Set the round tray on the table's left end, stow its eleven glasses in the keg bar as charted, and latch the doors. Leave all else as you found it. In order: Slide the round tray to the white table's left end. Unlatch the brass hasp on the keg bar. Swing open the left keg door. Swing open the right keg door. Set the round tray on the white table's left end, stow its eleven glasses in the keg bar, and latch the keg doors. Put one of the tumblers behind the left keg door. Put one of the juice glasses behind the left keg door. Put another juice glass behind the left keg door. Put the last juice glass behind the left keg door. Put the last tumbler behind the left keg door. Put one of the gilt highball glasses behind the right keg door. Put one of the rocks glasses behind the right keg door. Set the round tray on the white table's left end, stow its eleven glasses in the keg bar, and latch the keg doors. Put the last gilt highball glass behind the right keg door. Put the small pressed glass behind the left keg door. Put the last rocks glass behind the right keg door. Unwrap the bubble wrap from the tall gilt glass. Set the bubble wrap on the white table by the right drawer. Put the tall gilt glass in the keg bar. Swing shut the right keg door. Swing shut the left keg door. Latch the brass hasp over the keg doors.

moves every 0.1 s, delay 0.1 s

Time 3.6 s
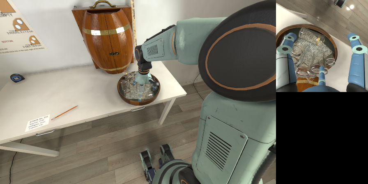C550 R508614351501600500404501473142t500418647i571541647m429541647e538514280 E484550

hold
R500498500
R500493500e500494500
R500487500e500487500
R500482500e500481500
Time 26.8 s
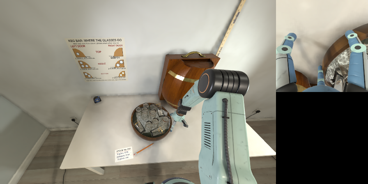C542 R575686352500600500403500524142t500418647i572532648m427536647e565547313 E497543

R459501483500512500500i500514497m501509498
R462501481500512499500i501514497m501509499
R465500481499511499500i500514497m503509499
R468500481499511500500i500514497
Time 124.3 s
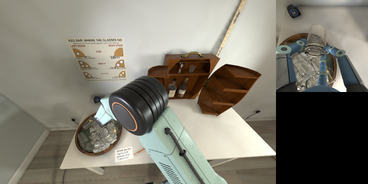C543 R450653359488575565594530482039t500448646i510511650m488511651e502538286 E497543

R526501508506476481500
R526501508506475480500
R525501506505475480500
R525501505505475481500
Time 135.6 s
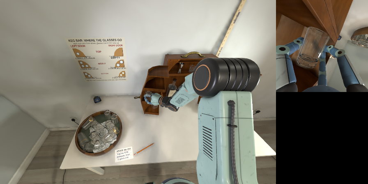C543 R517639385438544565426495433037t500440647i508507648m493506647e554535304 E497543

R500505500
hold
hold
Rt500492500i505502500m494504500
Rt500489499i506503500m494503500
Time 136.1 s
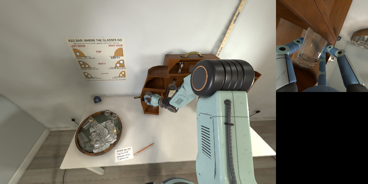C542 R517640385438544565426495433037t500440647i508507648m493506647e554536305 E497543

Rt500486498i506503500m494503500
Rt500489498i506503499m495503500
Rt500498500i504502500m498501500
Rt500504501i503501500m499499500
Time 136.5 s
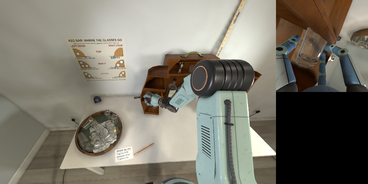C543 R517640385438544565426495433057t500425645i515510647m486510647e554536305 E497543

Rt500506502i501500500
Rt500504501m499499500
Ri500499499
hold
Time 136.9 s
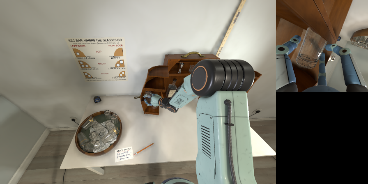C542 R517640385438544565426495433054t500431647i516510646m485509647e554536305 E497543

hold
R507501492
R514501483
R521500476
R527500472
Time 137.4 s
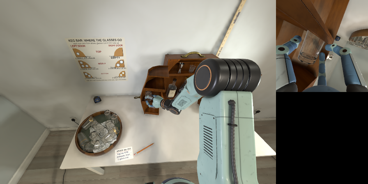C543 R522641379438544565426495433054t500431647i516510646m485509647e557534303 E497543

R531500468
R531500467
R528501467499500500500
R522501470497502501500
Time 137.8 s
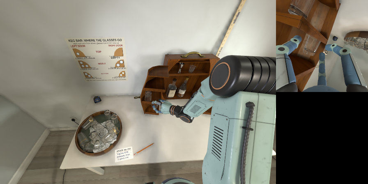C542 R535641365438544565426495433054t500431647i516510646m485509647e565531298 E497543

R505502479493507504500
R486504488489512508500
R470506493486517511500
R462507495483520512500
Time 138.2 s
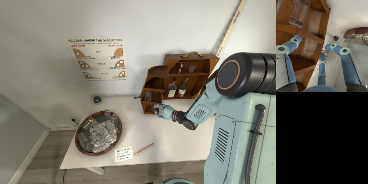C543 R532642358444547568417478448054t500431647i516510646m485509647e561528296 E497543

R458508494482522513500
R458508492483523513500
R459508490484524514500
R459507489485524515500
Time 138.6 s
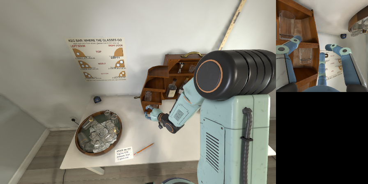C543 R514646355458556572413452487054t500431647i516510646m485509647e544526293 E497543

R460506489486524515500
R460506489487524515500
R460505488488525516500
R460505487488525516500
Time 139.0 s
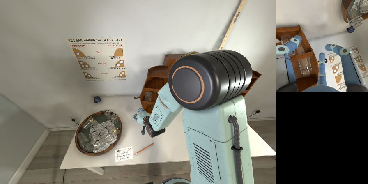C543 R497649350471562573430435528054t500431647i516510646m485509647e528526288 E497543

R461504485488524516500
R462504484489524517500
R462504483489525517500
R463505483489525517500
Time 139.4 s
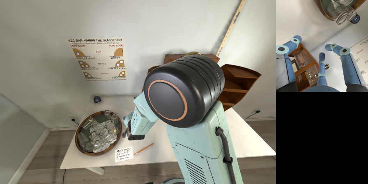C542 R481651343482568571463429560054t500431647i516510646m485509647e516526281 E497543

R463504482489525517500
R465504483489524517500
R464504483488524518500
R464504483488524518500
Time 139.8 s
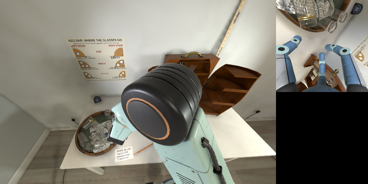C542 R465653336488576564507436577054t500431647i516510646m485509647e508528277 E497543

R465504484489524518500
R465504485489524517500
R464503485488524517500
R465503485488524517500
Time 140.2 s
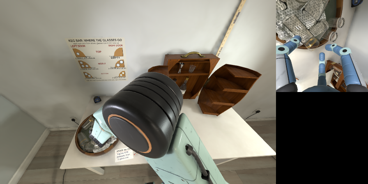C542 R450655329489583555550457575054t500431647i516510646m485509647e501531274 E497543

R465503485488525517500
R465503484488524516500
R463503483488524516500
R465503483488523514500
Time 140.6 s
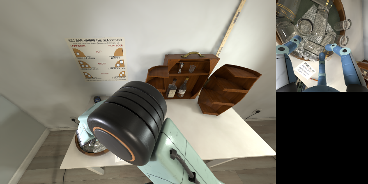C543 R434656321487589544582485555054t500431647i516510646m485509647e495535273 E497543

R478501489492514509500
R492500496
hold
R501500501500500500500
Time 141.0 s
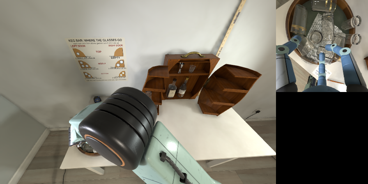C542 R428656318485591540589495545054t500431647i516510646m485509647e493537272 E497543

Rt500497500m498501499
R500500500
Rt500498500m499501500
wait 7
R498512504
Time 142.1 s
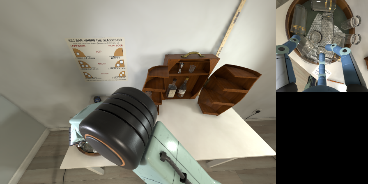C542 R428656318485591540589495545057t500428647i516510646m484510647e493537272 E497543

R496523508
R495528510
R495525510
R496521509
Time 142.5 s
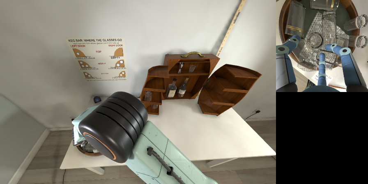C543 R426667322485591539589495545057t500428647i516510646m484510647e488544276 E497543

R497518507
R498514506
R499511505
R499506503
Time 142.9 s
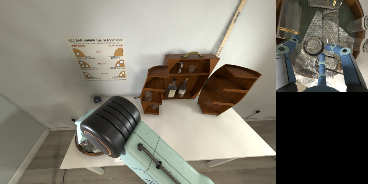C543 R425673325485591539589495545057t500428647i516510646m484510647e485550279 E497543

hold
hold
Rt500512500i494497500m506496500
Rt500517502
Rt500517500i494497500m506496500
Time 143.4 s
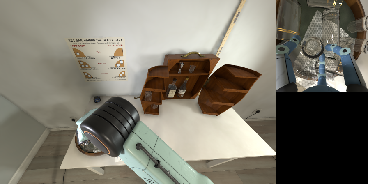C542 R425674325485591540589495545049t500435647i514508647m486508647e485550279 E497543

Rt500515499i494496500m506497500
Rt500516499m506496500
Rt500520498i496494500m505494499
Rt500523498i496491499m506490497
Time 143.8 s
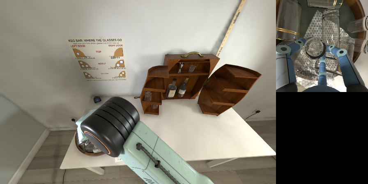C542 R425674325485591540589495545040t500445647i512509649m489510649e485550279 E497543

Rt500523497
Rt500523497i494489497
Ri494489496
hold
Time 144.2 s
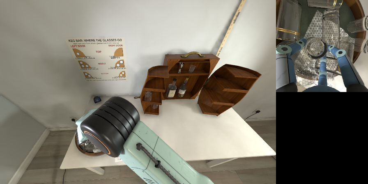C542 R425673325485591540589495545039t500447647i512510651m490511650e485550279 E497543

hold
R495486501
R490471501
R491462503501500500500
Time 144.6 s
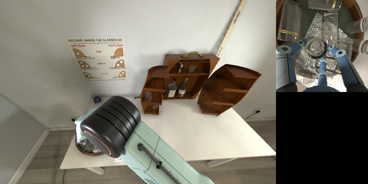C543 R423668325485591540589495545040t500448647i512511651m489511650e487547277 E497543

R496461508503499501500
R509466518505498501500
R523474527507498501500
R533480532508497501500
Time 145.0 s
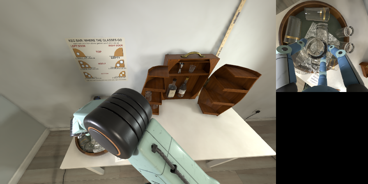C542 R426653333483587546588493547040t500448647i512511651m489511650e494539277 E497543

R539484533508496500500
R543487533508496500500
R544489532508496499500
R545492530507496498500
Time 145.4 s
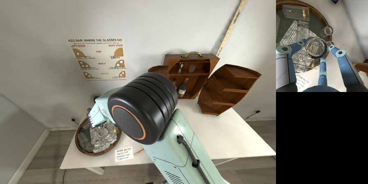C543 R444647347480582554585487551040t500448647i512511651m489511650e505532281 E497543

R547494529507496498500
R546496527507496498500
R545498525506496498500
R542501521505496498500
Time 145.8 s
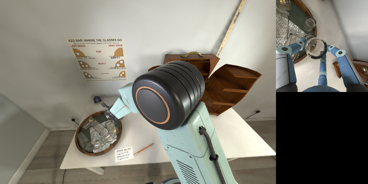C543 R464645359478577560581480555040t500448647i512511651m489511650e516529285 E497543

R540503516504495498500
R536505511502495498500
R534507507501495498500
R530509502500495499500
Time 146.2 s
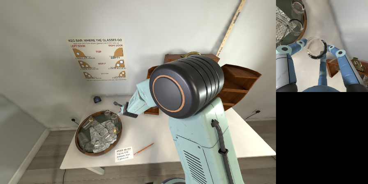C543 R480648364476575561577476560040t500448647i512511651m489511650e523528288 E497543

R528511497498495500500
R527512492496495500500
R525512488495494500500
R525513485494494500500
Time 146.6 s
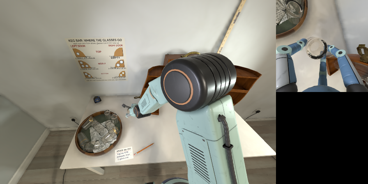C543 R492653361471578555572479567040t500448647i512511651m489511650e530527291 E497543

R526514484493495500500
R528513485493495500500
R530512486493495500500
R533511488493496499500
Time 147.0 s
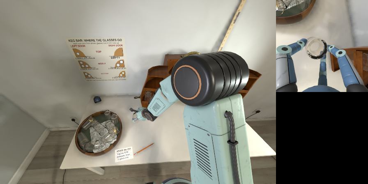C543 R504659354467583545566487574040t500448647i512511651m489511650e537527293 E497543

R536512490493496498500
R539511492493496498500
R542511493493497498500
R540513494494498497500
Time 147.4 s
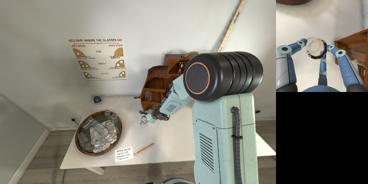C543 R520664350467588534562493578040t500448647i512511651m489511650e545528296 E497543

R533517494495498497500
R521520496496499498500
R511521498
R504519499
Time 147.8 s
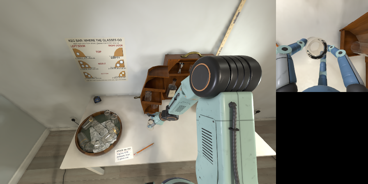C543 R531672348469590529561496579040t500448647i512511651m489511650e550533302 E497543

R502515499
R500508499
hold
hold
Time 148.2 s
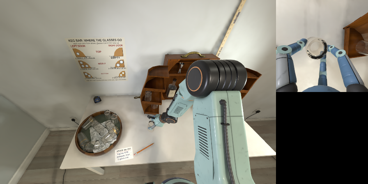C543 R531676348469591529561496579040t500448647i512511651m489511650e550536305 E497543

hold
Rt500489500i507504500m493504500
Rt500484499i506503500m494503500
Rt500480497i506503500m494503500
R500500500500499500500t500486498i505502500m495502500
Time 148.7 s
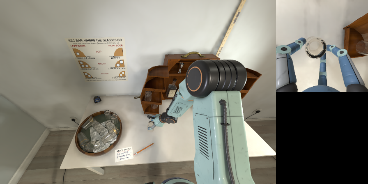C543 R531676348469591529561495579054t500436647i516513651m485513650e550536305 E497543

Rt500495500i504500499m496500499
Rt500499502i505500499m495500499
Rt500499501i504500498m496499498
Rt500497500i502500498
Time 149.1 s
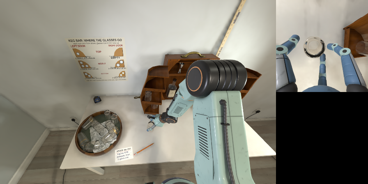C543 R531676348469590529560495580066t500427647i521514650m480514649e551536305 E497543

Rt500495500i500499498m499499498
hold
hold
hold
R500503499505499508500
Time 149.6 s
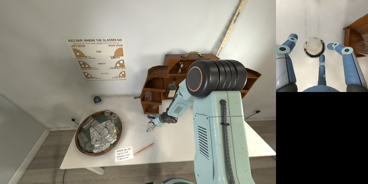C542 R531676348469591529560495580069t500421647i521513647m479512647e551536305 E497543

R501506498510499516500
R504507500514499519500
R505506501516499520500
R505506501517499520500
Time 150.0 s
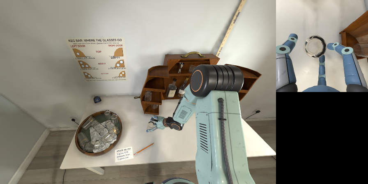C542 R531678348447573543560496580069t500421647i522513647m479512647e561546313 E497543

R504506501517499521500
R503506501517499521500
R503506501517499521500
R503506500516499522500
